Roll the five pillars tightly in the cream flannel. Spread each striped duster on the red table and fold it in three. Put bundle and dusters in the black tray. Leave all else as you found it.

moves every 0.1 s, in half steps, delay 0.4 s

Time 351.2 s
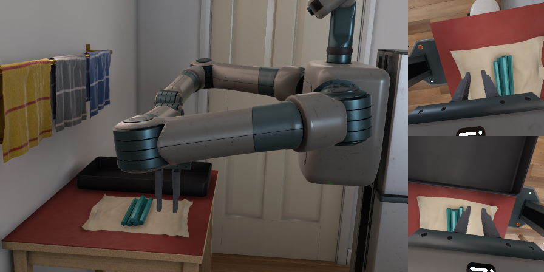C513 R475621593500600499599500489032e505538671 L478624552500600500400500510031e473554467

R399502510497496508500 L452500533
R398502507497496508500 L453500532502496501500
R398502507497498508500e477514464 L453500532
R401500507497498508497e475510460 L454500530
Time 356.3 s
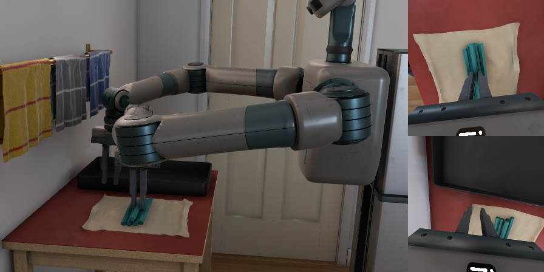C513 R430622599492600494600507493026e498541660 L457628567500600500400500504014e471556483

L511502499
L508504499
hold
hold
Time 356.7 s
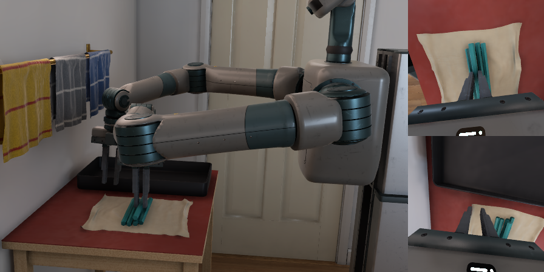C513 R430622599492600494600507493026e498541660 L459628567499600500400499504014e471556483

hold
hold
hold
hold
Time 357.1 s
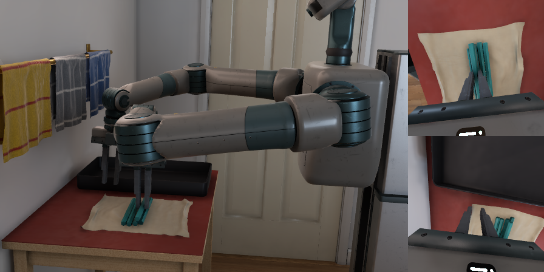C513 R430622599492600494600507493026e498542660 L460628567500600500400500504014e471555482

L501500498
hold
L501502498
L503502500
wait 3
L501498498
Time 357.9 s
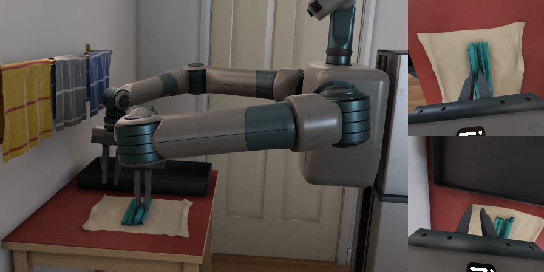C513 R430622599492600494600507493026e498542660 L460629567500600500400500504014e471556482

hold
L501498498500500500495
hold
L501500498500500500510
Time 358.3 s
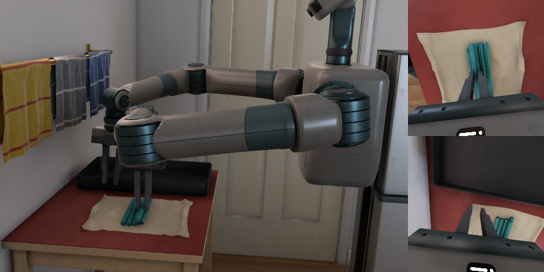C513 R430622599492600494600507493026e498542660 L460629567500600500400500504014e471556483

L501500498500500500509
hold
hold
hold
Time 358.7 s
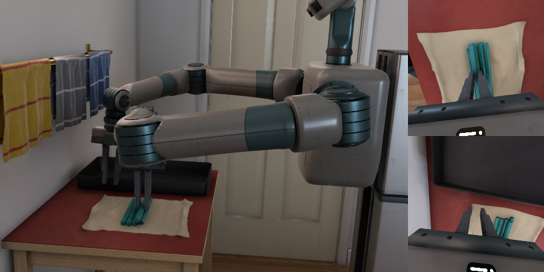C513 R430622599492600494600507493026e498542660 L460629567500600500400500504013e471556483

hold
L501498498502500501503
hold
hold
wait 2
